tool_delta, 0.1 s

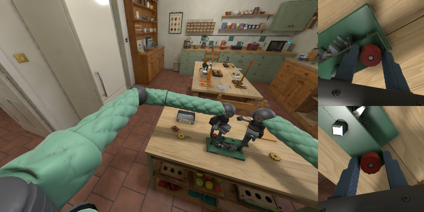R 537 581 421, 0 100 0, 68 0 73, 37. L 369 581 472, 0 100 0, -50 0 87, 37. Base. Camera 1500, 0 58 81, 100 1 0

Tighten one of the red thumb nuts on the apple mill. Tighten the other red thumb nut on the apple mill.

R500500500500500450500 L500500501500500450500 B500500500
